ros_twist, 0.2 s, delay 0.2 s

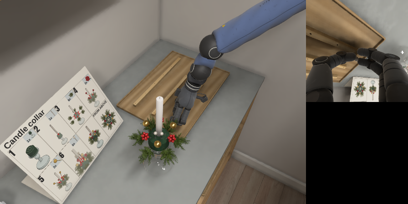R 716 -408 43, 20 27 -94, -50 85 14, 3, tips 0 -14 158, 15 10 159, -15 13 161. Base. Camera 400 226 898, 38 -57 -73, -83 -56 0

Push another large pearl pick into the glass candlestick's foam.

twist: {linear: {x: -0.001, y: 0.000, z: 0.073}, angular: {x: 0.00, y: 0.00, z: 0.00}}
gripper: {position: 0.000}
thumb: {thumb_x: 0.000, thumb_y: 0.000, thumb_z: 0.000}
index: {index_x: 0.000, index_y: 0.000, index_z: 0.000}
middle: {middle_x: 0.000, middle_y: 0.000, middle_z: 0.000}
cmd_vel: {linear: {x: 0.000, y: 0.000}, angular: {z: 0.00}}
